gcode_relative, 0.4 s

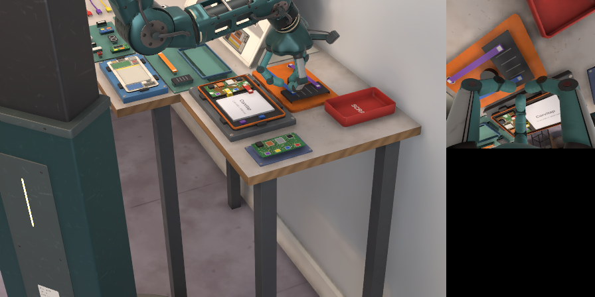R 431 -223 36, 0 0 -100, -98 18 0, 18, tips 0 -17 136, 14 8 136, -15 9 136. Base. Camera -898 -745 836, 74 38 -56, 44 -90 -4

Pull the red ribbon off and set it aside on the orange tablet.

G91 G1 X-26.9 Y60.1 Z-2.1 A0.0 B0.0 C0.0 S18.0
